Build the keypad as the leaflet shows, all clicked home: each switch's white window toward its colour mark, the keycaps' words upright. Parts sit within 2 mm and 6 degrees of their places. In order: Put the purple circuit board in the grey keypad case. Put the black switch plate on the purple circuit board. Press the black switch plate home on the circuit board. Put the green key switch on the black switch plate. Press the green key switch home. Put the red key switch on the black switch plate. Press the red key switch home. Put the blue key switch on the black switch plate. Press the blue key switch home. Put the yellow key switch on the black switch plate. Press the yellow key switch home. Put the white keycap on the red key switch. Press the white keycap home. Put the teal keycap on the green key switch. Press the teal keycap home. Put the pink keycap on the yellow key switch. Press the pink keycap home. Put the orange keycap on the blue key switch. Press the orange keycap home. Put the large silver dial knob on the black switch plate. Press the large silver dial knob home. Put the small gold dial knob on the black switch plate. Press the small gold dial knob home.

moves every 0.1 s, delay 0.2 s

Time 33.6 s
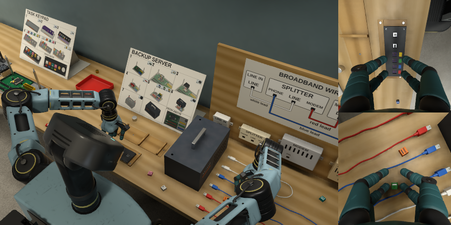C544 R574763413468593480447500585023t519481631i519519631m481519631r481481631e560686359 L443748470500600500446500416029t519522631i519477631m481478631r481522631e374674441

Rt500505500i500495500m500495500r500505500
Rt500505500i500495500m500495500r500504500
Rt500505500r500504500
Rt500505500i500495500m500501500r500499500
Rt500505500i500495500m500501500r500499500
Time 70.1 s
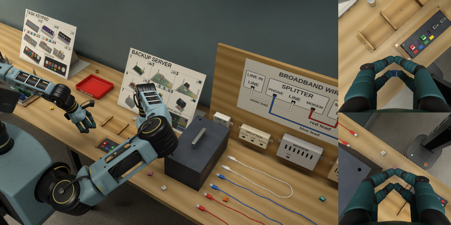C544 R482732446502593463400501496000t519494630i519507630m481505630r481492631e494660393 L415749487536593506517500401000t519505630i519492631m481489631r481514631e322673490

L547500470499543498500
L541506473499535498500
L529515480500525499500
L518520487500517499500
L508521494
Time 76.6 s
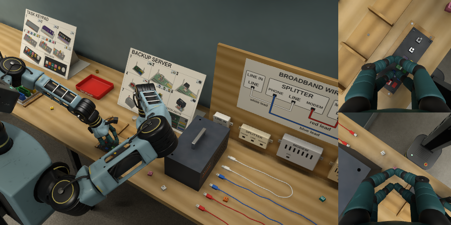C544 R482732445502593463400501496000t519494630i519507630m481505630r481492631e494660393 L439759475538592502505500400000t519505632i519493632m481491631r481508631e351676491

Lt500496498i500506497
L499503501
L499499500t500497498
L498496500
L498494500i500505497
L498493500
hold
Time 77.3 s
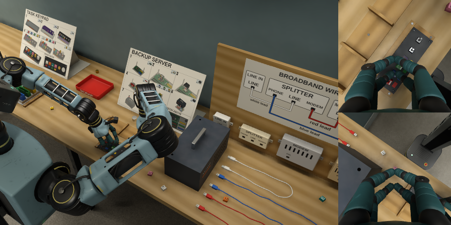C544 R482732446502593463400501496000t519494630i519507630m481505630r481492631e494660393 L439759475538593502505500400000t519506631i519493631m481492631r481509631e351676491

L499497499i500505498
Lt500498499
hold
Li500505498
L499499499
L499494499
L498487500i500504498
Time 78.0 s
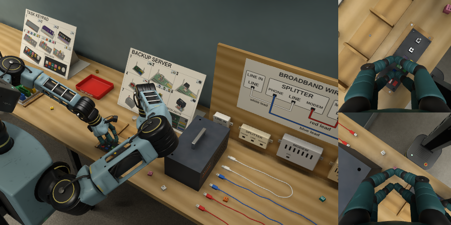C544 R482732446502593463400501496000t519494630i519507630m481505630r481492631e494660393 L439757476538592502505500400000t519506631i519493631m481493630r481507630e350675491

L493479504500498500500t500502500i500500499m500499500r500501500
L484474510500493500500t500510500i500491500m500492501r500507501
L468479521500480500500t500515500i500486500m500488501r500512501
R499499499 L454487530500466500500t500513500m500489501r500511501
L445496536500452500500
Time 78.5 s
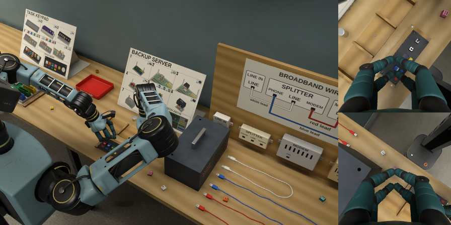C544 R482732446502593463400501496000t519494630i519507630m481505630r481492631e494660393 L436751477538592504509500400005t519511631i519490631m481490631r481510631e347672491

L443500538500444500500t500502500e464496498
L445502537500440501500i500499500
L449502535500439501500
L452502533500438501500i500501500
L453502532500438501500
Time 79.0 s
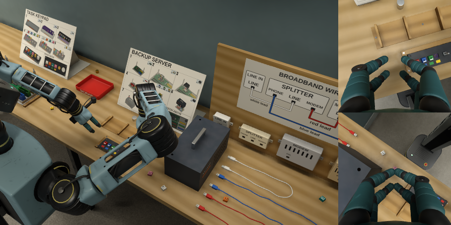C544 R482732446502593463400501496000t519494630i519507630m481505630r481492631e494660393 L414749492528592527571499429025t519521631i519479631m481481631r481519631e330670491

L455502531500438501500t500499500e495504500
L456502531500438501500e499502500
L457501531501438501500
L457501532501438501500
L456501532501438501500
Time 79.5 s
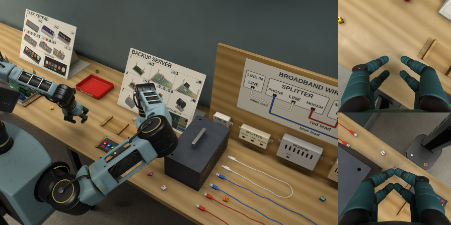C544 R482732446502593463400501496000t519494630i519507630m481505630r481492631e494660393 L395750506498593537600499509023t519520631i519480631m481481631r481519631e325672491

L455502533500438501500
L453502534500438501500e496506500
L451502535500438501500e497505500
L448502537500438501500
L446502538500440501500
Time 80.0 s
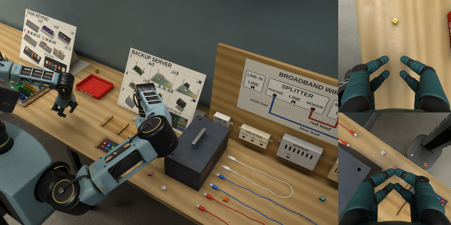C544 R482732446502593463400501496000t519494630i519507630m481505630r481492631e494660393 L376751519470593521557500582023t519520631i519480631m481481631r481519631e323674490

L447502537501446501500
L450503535501454501500
L458508529501465500500
L466512523501475500500
L478515514501486500500
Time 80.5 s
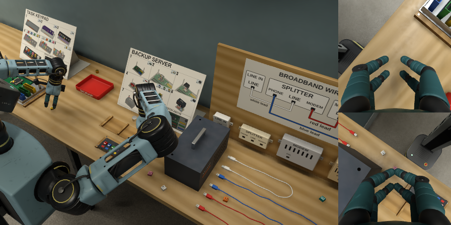C544 R482732446502593463400501496000t519494630i519507630m481505630r481492631e494660393 L355752534463593493483501598023t519520631i519480631m481481631r481519631e320677490

L489515507
L496511502
hold
Rt500501500
hold
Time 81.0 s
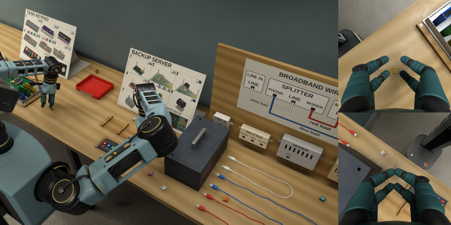C544 R482732446502593463400501496000t519494630i519507630m481505630r481492631e494660393 L348758539465593487466500594023t519520631i519480631m481481631r481519631e320681490

hold
Rt500502499i500497499 L501503499
L502506499500501501500
L502510499
L501511499
L500510499
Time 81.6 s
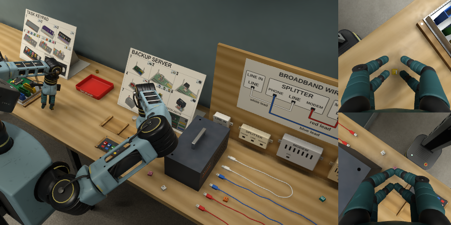C544 R482732446502593463400501496000t519494630i519507630m481505630r481492631e494660393 L348759539465593487467500594023t519520631i519480631m481481631r481519631e321681490

L500508499
hold
L500502499
hold
hold
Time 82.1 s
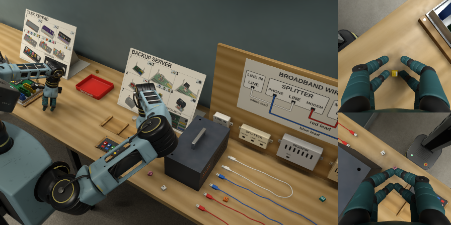C544 R482732446502593463400501496000t519494630i519507630m481505630r481492631e494660393 L348763539464593488467500594023t519520631i519480631m481481631r481519631e322683491

L500500498t500495500i500504500m500506499r500494499
hold
Lt500495500i500504500m500506500r500494500
Lt500495500i500504500m500505500r500495500
Lt500495500i500504500m500502500r500501500
L500499499t500495500i500504500m500499500r500501500
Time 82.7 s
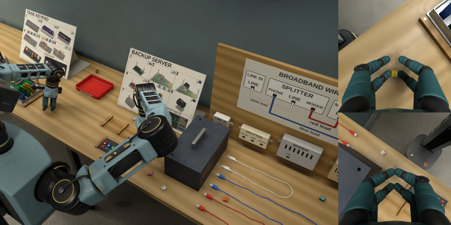C544 R482732446502593463400501496000t519494630i519507630m481505630r481492631e494660393 L348763539464593488467500594015t519515631i519483631m481486631r481515631e322683491

Lt500495500i500504500
Lt500495500i500504500
Lt500495500i500504500
Rt500502499i500496498 Li500504500
Li500504500
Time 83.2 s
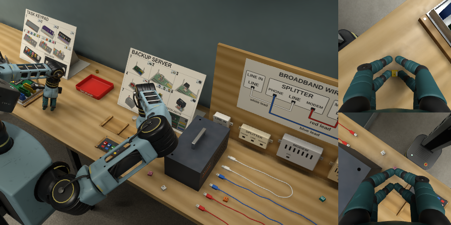C544 R482732446502593463400501496000t519494630i519507630m481505630r481492631e494660393 L348763539464593488467500594003t519508631i519489631m481485631r481515631e322683491

Li500505500
Ri500496499 Li500501499m500502499r500498499
Lt500496498i500505498m500506498r500494498
Lm500506498
L500497499i500505498
L500494498
L502482497500502500500
L504472495500505500500
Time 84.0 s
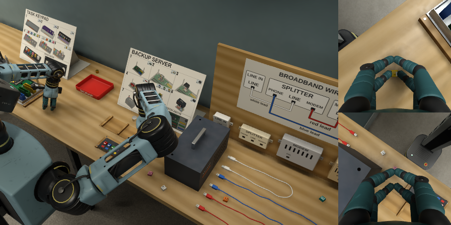C544 R482732446502593463400501496000t519494630i519507630m481505630r481492631e494660393 L348763539464593488467500594000t519505631i519492631m481487631r481514631e322683491

L504473496
hold
hold
L500498499
Li500504498
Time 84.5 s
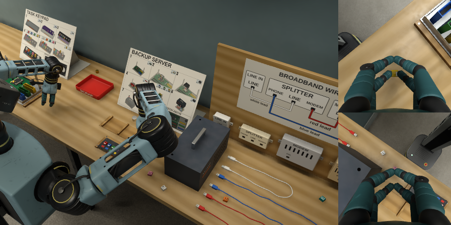C544 R482732446502593463400501496000t519494630i519507630m481505630r481492631e494660393 L349756538464593489471500596000t519505631i519492631m481487631r481514631e320680490

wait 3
Ri500497498 L500499498
Lt500498499
hold
Ri500497499
hold
hold
L518491485500515500500
L536485472500531500500e500487499
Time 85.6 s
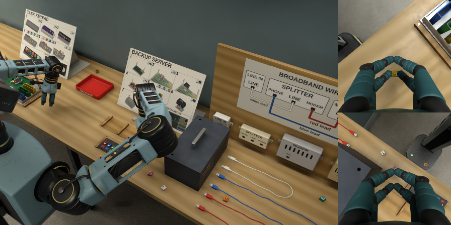C544 R482732446502593463400501496000t519494630i519507630m481505630r481492631e494660393 L349755538464593489471500596000t519505631i519492631m481487631r481514631e320680490

L552483460500546500500e504483500
L556488455500554500500i500503499
L555493455500558500500
L552496457499560500500
L549497460499561500500
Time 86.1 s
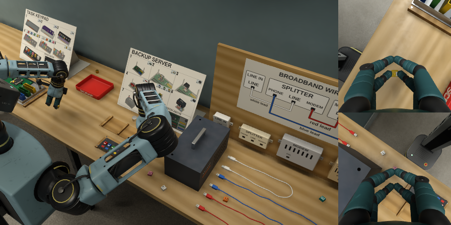C544 R482732446502593463400501496000t519494630i519507630m481505630r481492631e494660393 L363751529462593506513499599000t519505631i519492631m481487631r481514631e320676490

L547497462499561500500
L544497463499561500500e508494501
L543497464499561500500e507492500
L542498465499561500500e506492500
L541498467499561500500
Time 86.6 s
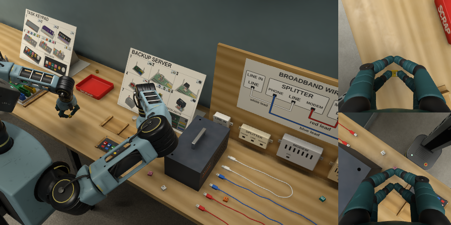C544 R482732446502593463400501496000t519494630i519507630m481505630r481492631e494660393 L382750515476592530579500562000t519505631i519492631m481487631r481514631e323673490

L541497467499561499500
L541497468499561499500i500503498
L541497468499561499500
L542497468500562499500e509497501
L543497468500562499500e514496501
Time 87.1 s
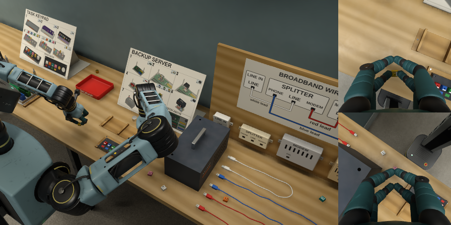C544 R482732446502593463400501496000t519494630i519507630m481505630r481492631e494660393 L402749500509593536596501472000t519505631i519492631m481487631r481514631e326671490

L545497467500562499500e519496502
L547497466499561499500
L549496465499561499500
L552496463499560499500
L554497462499558499500
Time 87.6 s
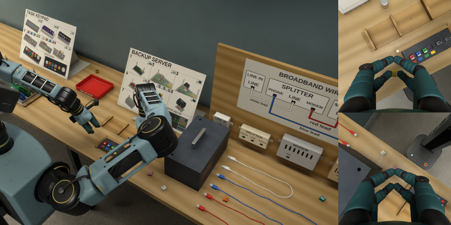C544 R482732446502593463400501496000t519494630i519507630m481505630r481492631e494660393 L420748487533593516540501408000t519505631i519491630m481487631r481514631e332669491

Ri500496498 L553500462499551499500
L548505466499544499500
L537514473499533498500
Ri500496499 L524521482499523498500
L512523490499513498500
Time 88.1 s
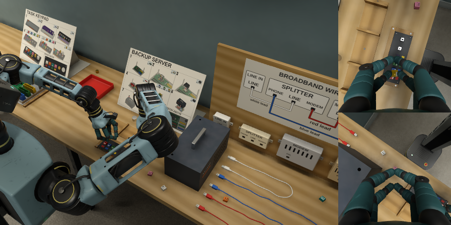C544 R482732446502593463400501496000t519494630i519507630m481505630r481492631e494660393 L441748471533594488464500407000t519505631i519491630m481487631r481514631e351674491

L505520495
L501513498
hold
hold
L499500500500500500500
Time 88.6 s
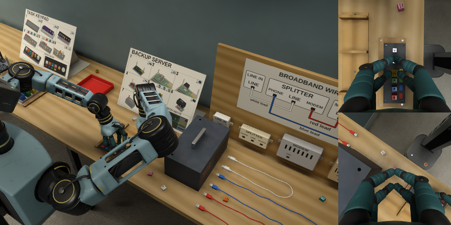C544 R482732446502593463400501496000t519494630i519507631m481505630r481492631e494660393 L448756467531593480445500416000t519505631i519491630m481487631r481514631e359681489

hold
Ri500497498 L499499499
L499499499
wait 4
L499500500
hold
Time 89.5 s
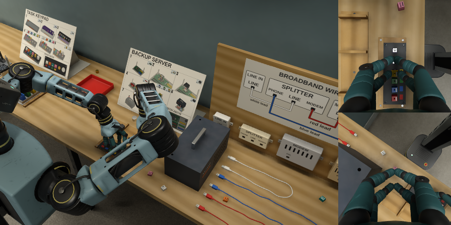C544 R482732446502593463400501496000t519494630i519507630m481505630r481492631e494660393 L448757467531593479445500416000t519505631i519491630m481487631r481514631e359681489

hold
L498500500
L498502500500500499500
L497504501500500498500
L497506500
L498506500
L499506500e502500500
L499505500
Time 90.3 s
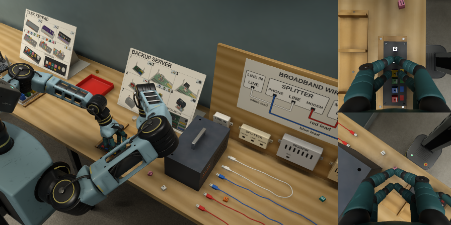C544 R482732446502593463400501496000t519494630i519507630m481505630r481492631e494660393 L447758467532592479445500416000t519505631i519491630m481487631r481514631e358682490

hold
L499502499
Li500504499
hold
hold
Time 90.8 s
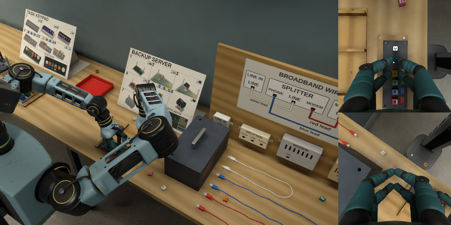C544 R482732446502593463400501496000t519494630i519507630m481505630r481492631e494660393 L447760467533592480445501416000t519505631i519491630m481487631r481514631e358682490

Lt500499499i500502499
Lt500505500i500498500m500501500r500499500
Lt500511500i500492500m500498500r500502500
Lt500512500i500491500m500497500r500503500
Lm500497500
Lm500497500
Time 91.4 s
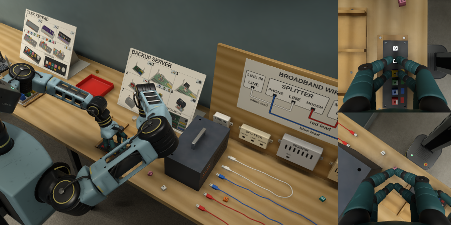C544 R482732446502593463400501496000t519494630i519507630m481505630r481492631e494660393 L447760467533592480445501416003t519509631i519490631m481486631r481514631e359682490

Lt500501501r500503501
Li500500501m500497501
L499498499
L499495499t500499500r500503501
L499493499i500501500r500503501
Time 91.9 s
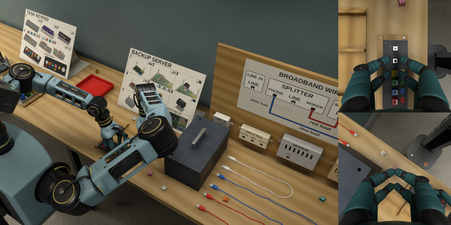C544 R482732446502593463400501496000t519494630i519507630m481505630r481492631e494660393 L447760467533592479445501416018t519517631i519482631m481483631r481515631e359682490

L499492499m500501500r500501500
L500494500500494500500t500494500i500506500m500506500r500495500
L501496501500482500500
L501498502500469500500t500494500i500506500m500506500r500494500
L501499503500459500500t500494500i500506500m500506500r500494500
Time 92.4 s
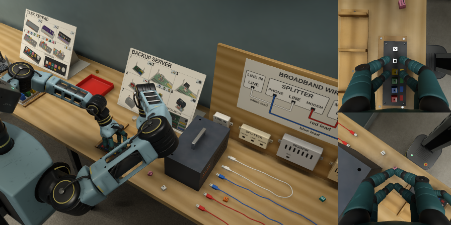C544 R482732446502593463400501496000t519494630i519507630m481505630r481492631e494660393 L447758467533592480448501415013t519514631i519485631m481485631r481516631e358681490

L500499503500458499500t500494500i500506500m500506500r500494500
L500499503500464499500t500494500i500506500m500506500r500494500
L500500502500475499500i500505500m500506500r500494500
L500502501t500495498i500508497m500507497r500493497
L499504500500494500500i500507497r500494498
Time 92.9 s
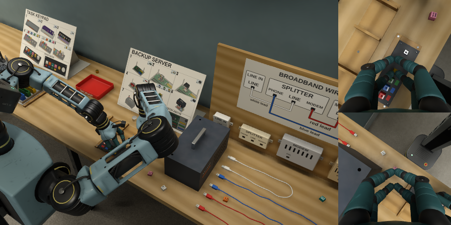C544 R482732446502593463400501496000t519494630i519507630m481505630r481492631e494660393 L448758469539592499497501400000t519506632i519492632m481493632r481508631e359676489

L499505500t500496498m500505498r500496498
L499506500t500495498i500507497m500506498r500495498
L499508500r500495498
L499508500
L499509501
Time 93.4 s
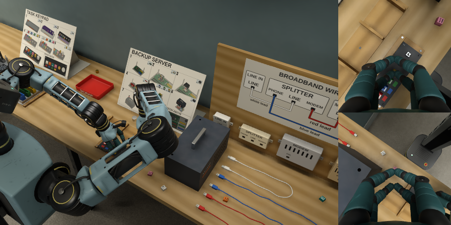C544 R482732445502593463400501496000t519494630i519507630m481505630r481492631e494660393 L449758469539592503505500400000t519505631i519493632m481493632r481506631e361675489

Lm500507497
L499508501t500496498i500506497
hold
Lm500507497
L498506501i500506497r500497499
L498501501t500497498m500507497
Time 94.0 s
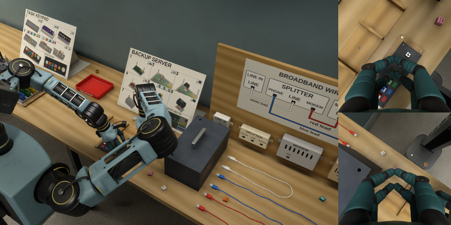C544 R482732445502593463400501496000t519494630i519507630m481505630r481492631e494661393 L449759469539592503506500400000t519505631i519493632m481493632r481505630e361676488

L498498501
L497495501i500505497m500506497
L497494500
R498499499500500500500 Lt500498499m500504498r500498499
Li500505498m500503498r500498499
